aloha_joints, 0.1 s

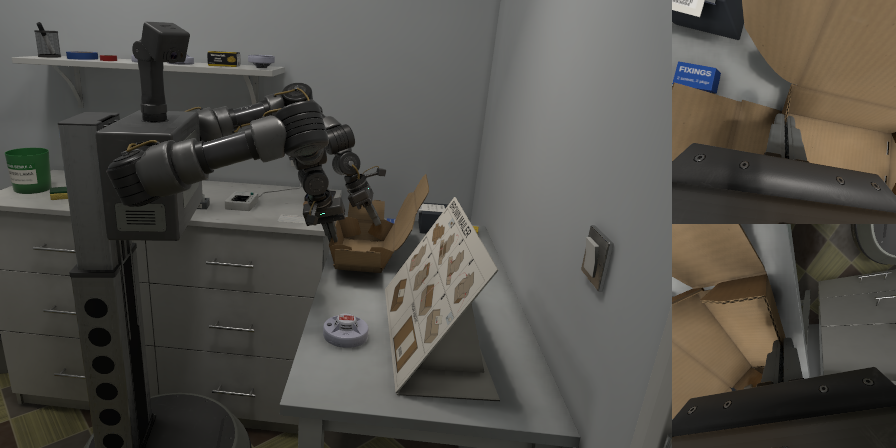R joints 111 6 -115 107 -51 -7 108, 528 13 65, 31 26 -92, -95 17 -27, 3. L joints 108 19 -120 91 -50 -11 -29, 677 146 71, 51 -10 -86, -19 -98 0, 2. Torso joints 722. Base. Camera 415 -1417 628, 8 94 -34, 100 -7 4
[1.886, 0.335, -2.103, 1.593, -0.878, -0.186, -0.506, 0.02, 1.930, 0.099, -2.013, 1.860, -0.882, -0.124, 1.888, 0.02, 0.722, 0.000, 0.000, 0.000]

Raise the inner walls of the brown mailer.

[1.880, 0.373, -2.131, 1.707, -0.810, -0.347, -0.470, 0.00, 1.898, 0.137, -1.992, 1.712, -0.863, 0.108, 1.804, 0.00, 0.721, 0.000, 0.000, 0.000]
